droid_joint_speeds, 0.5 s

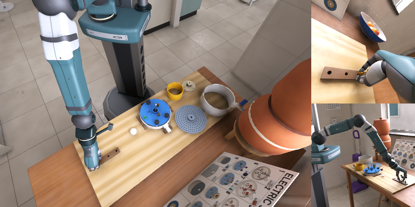R joints -13 67 87 -10 -4, 671 157 43, 1 -4 -100, 96 28 0, 5, tips 15 31 124, 16 59 126, 7 44 75. Torso joints 728. Base. Camera 732 419 748, -51 -10 -86, -23 97 2

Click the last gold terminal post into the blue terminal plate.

[0.00, 0.00, 0.01, -0.01, 0.00, 1.00, 0.002, 0.016, -0.002, 0.004, -0.017, -0.003, 0.000, 0.000, -0.006, 0.000, 0.000, 0.000, 0.000]
